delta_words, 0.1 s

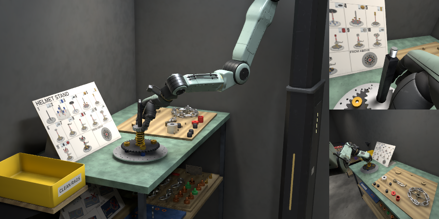R -104 627 1972, -41 90 -13, -35 -2 94, 38, tips 20 17 148, 19 94 150, 8 54 76, -13 51 68. Camera 763, 0 27 96, 100 0 0

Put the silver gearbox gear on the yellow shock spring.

R right 1 down 2 tipaway 0 open 1t500499500i501501500m500499501r500499501
